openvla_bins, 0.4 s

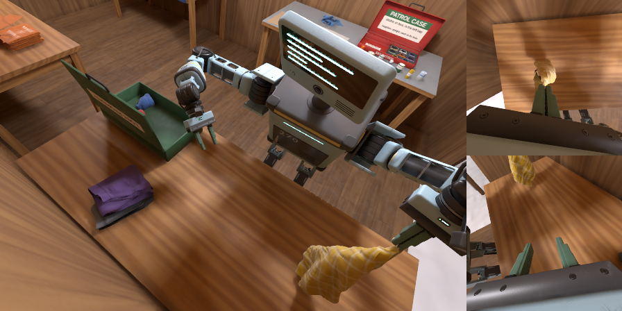R -97 -45 888, 36 91 22, -81 42 -41, 46. L 351 180 461, -23 70 68, -62 -64 46, 2. Base. Camera 941, 11 -58 -81

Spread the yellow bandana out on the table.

128 128 128 128 128 128 107 129 127 129 116 166 163 4 128 128 128
